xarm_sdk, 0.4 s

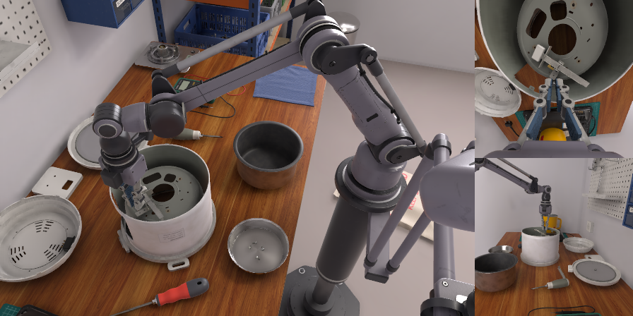R 507 232 184, 0 0 -100, -99 17 0, 6. Camera 162 634 868, 18 -64 -75, -96 -27 0
arm.set_servo_cartesian([506.8, 231.6, 183.9, -179.9, 0.3, -99.6])
arm.set_gripper_position(51)

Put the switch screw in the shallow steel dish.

arm.set_servo_cartesian([440.9, 220.3, 217.2, -179.5, 2.2, -109.4])
arm.set_gripper_position(52)
